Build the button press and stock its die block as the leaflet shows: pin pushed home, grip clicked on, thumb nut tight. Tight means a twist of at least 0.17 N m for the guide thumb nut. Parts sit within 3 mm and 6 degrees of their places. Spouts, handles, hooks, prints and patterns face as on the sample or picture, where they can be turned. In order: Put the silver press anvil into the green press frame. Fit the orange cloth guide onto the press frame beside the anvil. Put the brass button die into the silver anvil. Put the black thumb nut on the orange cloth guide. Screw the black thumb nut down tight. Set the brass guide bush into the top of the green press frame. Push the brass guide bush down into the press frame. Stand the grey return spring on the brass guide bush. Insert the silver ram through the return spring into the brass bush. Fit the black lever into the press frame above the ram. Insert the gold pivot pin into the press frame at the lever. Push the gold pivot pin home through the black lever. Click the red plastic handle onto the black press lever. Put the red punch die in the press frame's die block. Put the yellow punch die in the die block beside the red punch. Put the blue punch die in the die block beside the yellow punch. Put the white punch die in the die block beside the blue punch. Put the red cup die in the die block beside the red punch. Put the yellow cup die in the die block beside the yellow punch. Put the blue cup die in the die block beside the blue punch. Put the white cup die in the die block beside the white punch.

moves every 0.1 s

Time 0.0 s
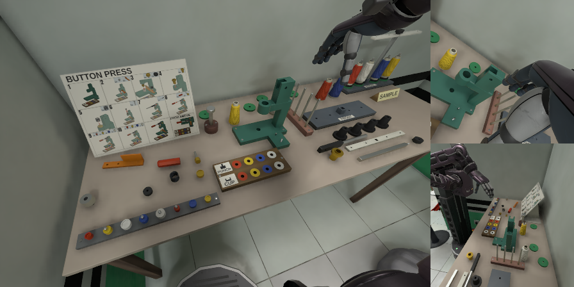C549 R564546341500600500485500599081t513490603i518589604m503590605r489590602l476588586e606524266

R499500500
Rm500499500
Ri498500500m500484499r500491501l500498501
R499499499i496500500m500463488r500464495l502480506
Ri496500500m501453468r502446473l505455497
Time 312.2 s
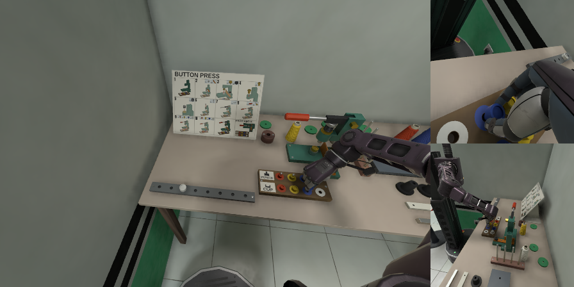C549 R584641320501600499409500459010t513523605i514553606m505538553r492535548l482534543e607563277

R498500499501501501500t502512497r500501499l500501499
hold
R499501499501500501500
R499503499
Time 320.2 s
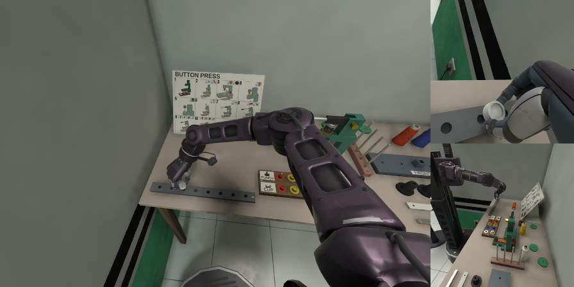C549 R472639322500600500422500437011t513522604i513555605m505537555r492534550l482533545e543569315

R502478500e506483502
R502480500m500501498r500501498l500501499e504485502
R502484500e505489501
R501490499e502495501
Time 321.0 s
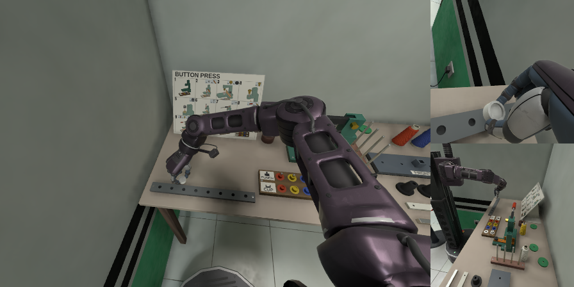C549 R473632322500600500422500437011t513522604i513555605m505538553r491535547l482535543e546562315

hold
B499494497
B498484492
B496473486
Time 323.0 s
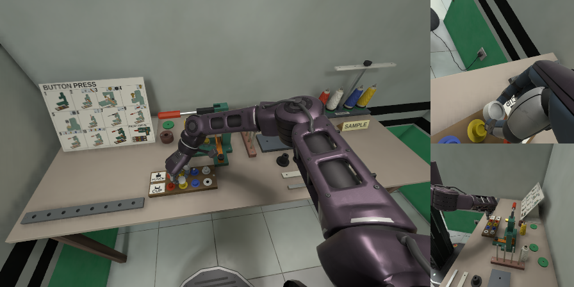C549 R473632322500600500422500437011t513522604i513555605m505538552r491535547l482535543e545562315

R513502503
R525505507
R531507509500500499500
R534510511e523504496
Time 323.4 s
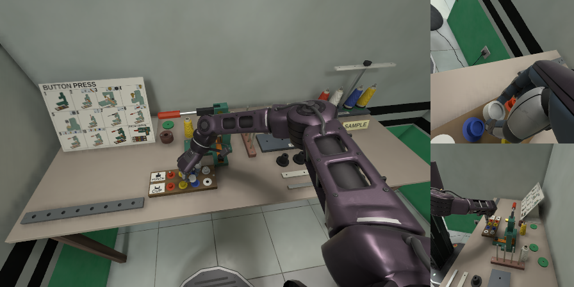C549 R483634326500600500422500437011t513522604i513555605m505538552r491535547l482535543e551564315

R534512510e521504496
R527513507
R519512504
R509511502
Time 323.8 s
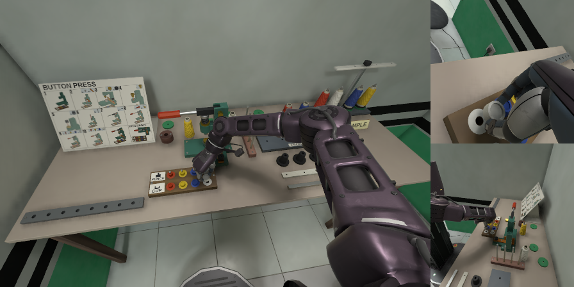C549 R493639329501600500422500437011t513522604i513555605m505538552r491535547l482535543e558566313

R502508501
R499504499
hold
hold
hold
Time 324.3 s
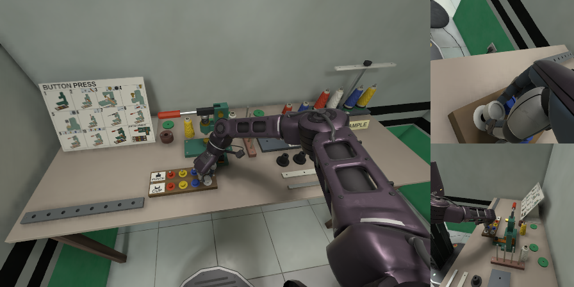C549 R494641329501600500422501437011t513522604i513555605m505538552r491535547l482535543e559568313

hold
R499500500
hold
R499501499
R500501499500500501500
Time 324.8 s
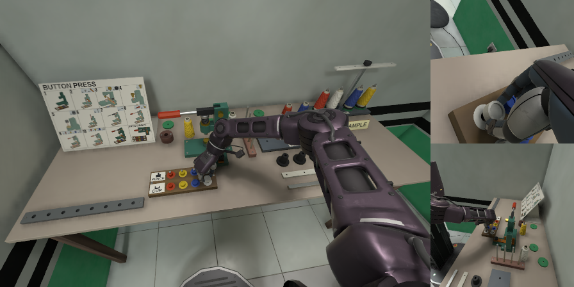C549 R494641329501600500422500437011t513522604i513555605m505538552r491535547l482535543e558568313

R500503500t502510497r500501500
R500504500
R499506499
R499506499
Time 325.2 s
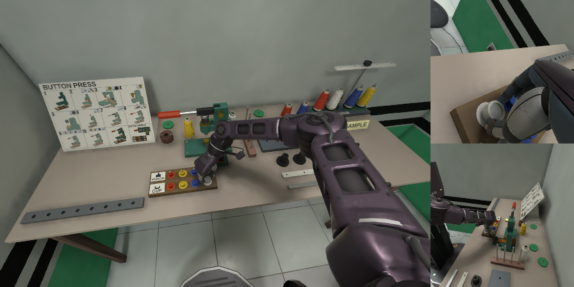C549 R494643329500600500422500437011t514522604i513555605m505538552r491536547l482535543e558570312

R499506499
R499505499
hold
hold
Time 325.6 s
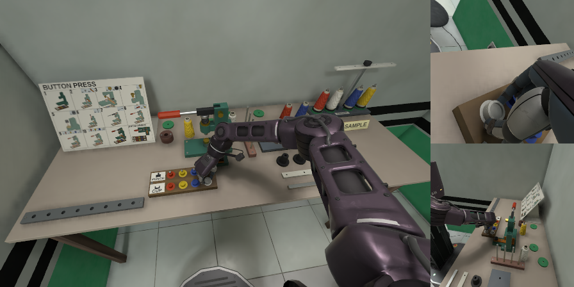C549 R494645329500600500422500437011t514522604i513555605m505538552r491536547l482535543e558571312

hold
R499500499t500506499i500494499
Rt500501500i500499500
Rt500498500i500502500
Rt500496500i500504500
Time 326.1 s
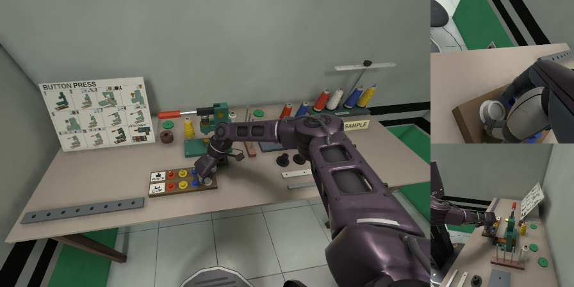C549 R494645329500600500422500437013t514521604i513556605m505538552r491536547l482535543e558571312

Rt500492500i500509500m500500502r500499501l500500501
Rt499492500i500509500m500499505r500500503l501498502
Rt499495500i500506500m500498506r500500504l500499504
Rm500499506r500499502l500499503
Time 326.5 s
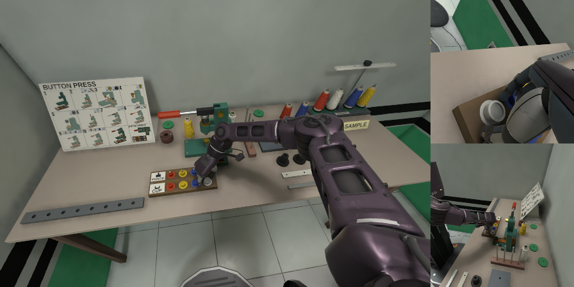C549 R494645329500600500422500437025t513513604i513565605m505536557r491536550l482533545e558571312

Rm500500505r500498504
Rr500499504l500500501
R500499499r500499504l500500501
R500496499m500500501r500500502l501500501
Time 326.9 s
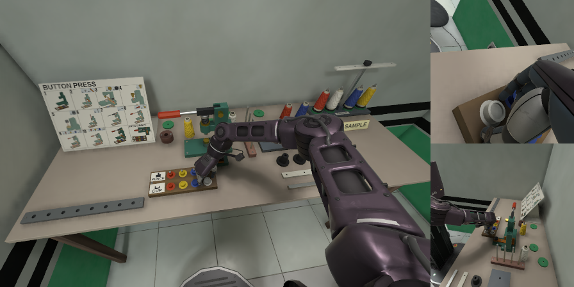C549 R494645329500600500422500437026t513513604i513565605m505536562r492534554l482533547e558571312

R499491499r500500501l501500501
R499485498l500500501
R500480496l500500501e506485501
R500476492l500500501e508480501
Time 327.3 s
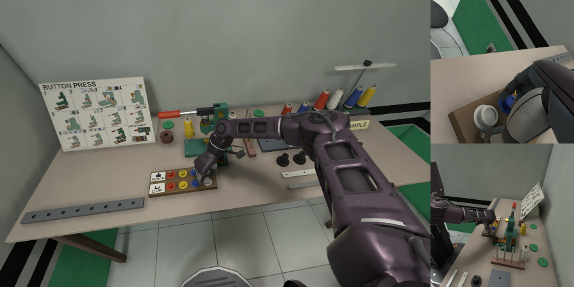C549 R494640329500600500422500437025t513513604i513565605m505536562r492534555l482533548e560568312

R500472488l500500501
R500470483
R501469481
R501469480l501500501
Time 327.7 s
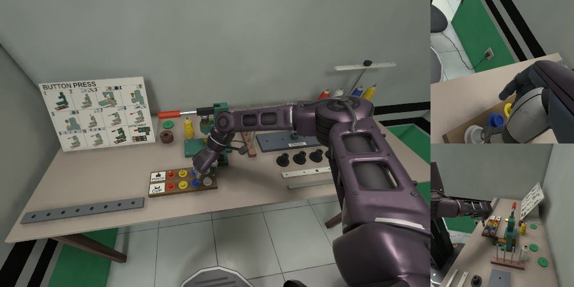C549 R494628323500600500422500438025t513513604i513565605m505536562r492534555l482533549e565559312

R501470480
R500474482e510481496
R500479484e506482497
R500485489
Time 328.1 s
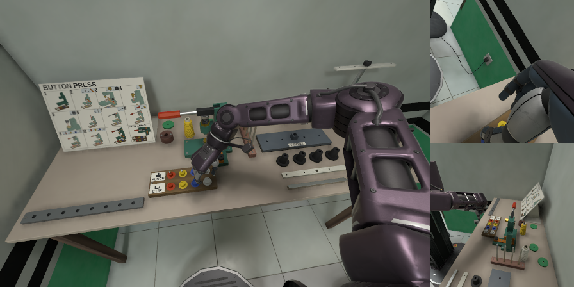C549 R495618316500600500422500438025t513513604i513565605m505536562r492534555l482533550e569551311

R500490493
hold
R499499498
hold
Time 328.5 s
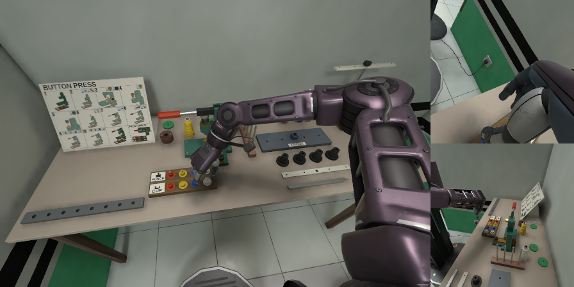C549 R495615314500600500422500438025t513513604i513565605m505536562r492534555l482533550e570549310

hold
hold
hold
hold
